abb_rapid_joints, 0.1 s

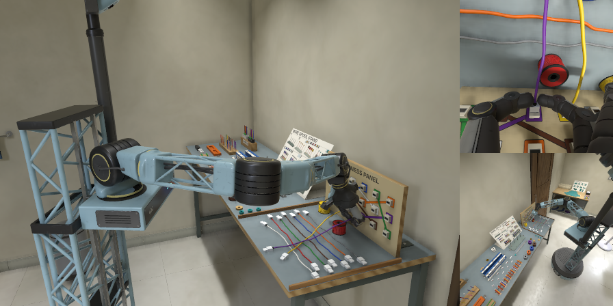R joints 28 87 79 89 -100 59 -50, 872 243 62, 33 22 -92, -44 90 6, 5, tips 0 -17 158, 30 124 157, 0 12 160, -30 125 157. Torso joints 566. Base. Camera 555 -997 719, -12 95 -29, 99 11 -4
MoveAbsJ [27.5,87.4,79.2,88.9,-99.6,58.6,-50.0], vmax, fine, tool0;
g_MoveTo 5.2;
Set_thumb [0.0,-16.8,158.5];
Set_index [30.3,124.3,157.2];
Set_middle [0.0,11.7,160.5];
Set_ring [-30.3,124.6,157.2];
Set_torso [566.2];
Set_base [0.0,0.0,0.0];

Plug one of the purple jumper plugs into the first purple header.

MoveAbsJ [27.1,87.5,79.1,88.1,-99.3,58.6,-50.6], vmax, fine, tool0;
g_MoveTo 0.0;
Set_thumb [0.0,-12.3,158.0];
Set_index [30.3,124.4,157.1];
Set_middle [0.0,5.6,160.0];
Set_ring [-30.3,124.4,157.4];
